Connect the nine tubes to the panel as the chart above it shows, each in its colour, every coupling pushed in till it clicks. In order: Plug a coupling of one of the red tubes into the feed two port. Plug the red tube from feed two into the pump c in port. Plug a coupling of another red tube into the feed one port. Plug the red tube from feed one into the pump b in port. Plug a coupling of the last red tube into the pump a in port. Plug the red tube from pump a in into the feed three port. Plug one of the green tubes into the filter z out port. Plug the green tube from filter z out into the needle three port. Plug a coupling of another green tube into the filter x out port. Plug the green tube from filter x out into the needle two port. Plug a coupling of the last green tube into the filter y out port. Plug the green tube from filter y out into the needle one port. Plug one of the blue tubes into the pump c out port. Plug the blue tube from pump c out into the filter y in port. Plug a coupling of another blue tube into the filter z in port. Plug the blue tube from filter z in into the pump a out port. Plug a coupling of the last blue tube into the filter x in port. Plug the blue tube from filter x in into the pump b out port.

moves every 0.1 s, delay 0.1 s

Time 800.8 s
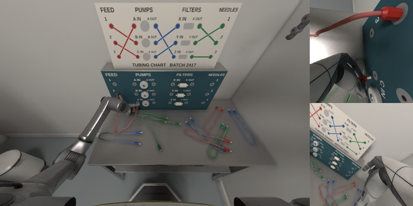C547 R597519319500600500499500600073t509490633i517612634m507547580r489544571e648512239 L467650382568539562550413500003t517464622i520438624m507451567r489453560e405630278 E500546

Lt501487495
Lt501487495
Lt501487496
Lt501487496
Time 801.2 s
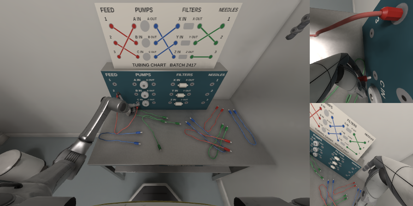C547 R597519319500600500499500600073t509490633i517612634m507547580r489544571e648512239 L467650382568539562550413500003t517464622i519438624m507451567r489453560e406630278 E500546

Lt501487496
Lt501487495
Lt501487495
Lt501487495
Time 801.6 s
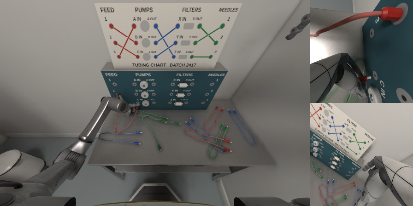C547 R597519319500600500499500600073t509490633i517612634m507547580r489544571e648512239 L467650382568539562550413500003t517464622i519438624m507451567r489453560e406630278 E500546

Lt501487496
L498500501498500500500t501487496
L498500505495501500500t501487496
L498500507494502500500t501487495
